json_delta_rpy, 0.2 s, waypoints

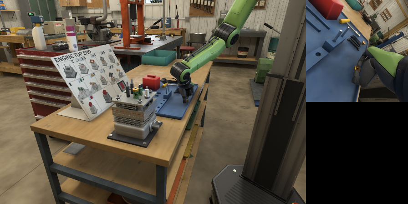R 286 -363 828, -14 12 -98, -87 -49 6, 8, tips 18 31 106, 18 62 108, 6 45 65, -10 42 58. Base. Camera 1016 198 1240, -60 -68 -42, -75 67 -1

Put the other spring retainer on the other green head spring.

{"arm": {"position": {"x": -0.8, "y": 0.2, "z": 18.6}, "rotation": {"roll": -0.1, "pitch": 0.0, "yaw": 1.8}, "grip": 0.00, "thumb": {"thumb_x": -0.5, "thumb_y": 1.7, "thumb_z": -1.3}, "index": {"index_x": 0.9, "index_y": -5.2, "index_z": -2.3}, "middle": {"middle_x": 0.0, "middle_y": 0.0, "middle_z": -0.1}, "ring": {"ring_x": 0.0, "ring_y": -0.2, "ring_z": 0.0}}}
